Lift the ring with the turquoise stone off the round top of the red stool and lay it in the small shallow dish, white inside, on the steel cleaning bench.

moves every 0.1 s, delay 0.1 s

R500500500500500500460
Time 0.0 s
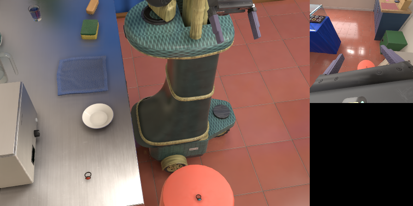C552 R555660428522552418410479463110e479608518

R499505497501501500460
R498514493503501500460
R498525489505502499470
R497536487506504499500e509505479
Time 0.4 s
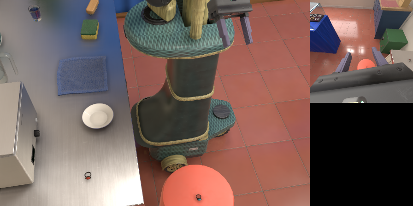C552 R554664426521554419409481463051e480608517

R498543487507504499500e505510467
R498548486508504499500e501516459
R498551486509505499500e500520456
R498551488509505499500e501524456
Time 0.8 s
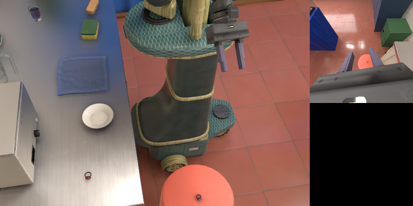C552 R553687419516564425406487468046e482615499

R498550489508505499500e501525459
R498551489508504499500e501528460
R498551489509504499500e502529462
R498550490509505499500e502531464
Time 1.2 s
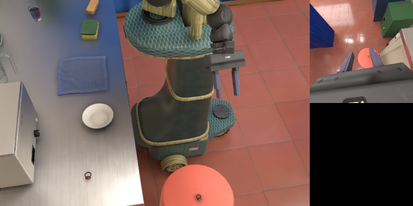C552 R552710414513573433404493474046e483627481

R498550490508505499500e503532466
R498550490508504499500e503533469
R498550491509505499500e503535471
R498550491508505499500e503536473
